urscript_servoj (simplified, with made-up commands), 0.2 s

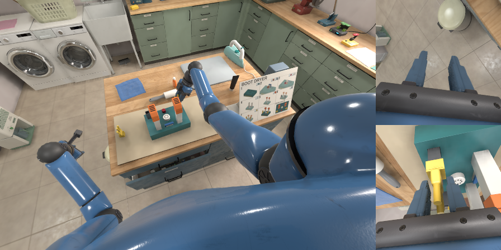R joints 8 48 46 30 -98 -96, 683 -185 1035, -2 50 -87, -100 -3 0, 31. L joints 21 8 110 0 -89 104, 544 399 1036, 47 19 -86, -70 -53 -49, 40. Torso joints 798. Base. Camera 95 -25 1710, 49 -19 -85, -36 -93 0
right: servoj([0.1318, 0.8301, 0.8070, 0.5186, -1.7091, -1.6761])
right: rq_move(171)
left: servoj([0.3750, 0.1478, 1.9247, -0.0017, -1.5461, 1.8085])
left: rq_move(147)
set_torso([0.798])
set_base([0.000, 0.000, 0.0000])

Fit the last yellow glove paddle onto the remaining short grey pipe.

right: servoj([0.1573, 0.8438, 0.8021, 0.5183, -1.7291, -1.6938])
left: servoj([0.3508, 0.1705, 1.9403, -0.0104, -1.6022, 1.8613])
left: rq_move(161)
set_base([0.000, 0.000, -0.0001])
